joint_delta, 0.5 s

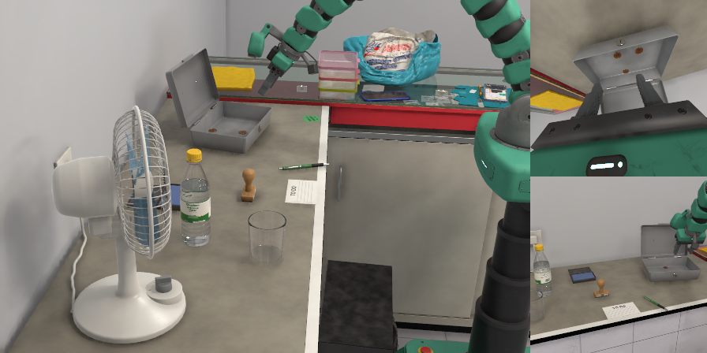R joints 18 13 -4 21 13 8 -9, 723 -165 156, 50 -10 -86, 21 98 0, 60. Torso joints 396. Camera 554 1783 841, 8 -89 -44, -100 -9 2

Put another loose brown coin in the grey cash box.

done
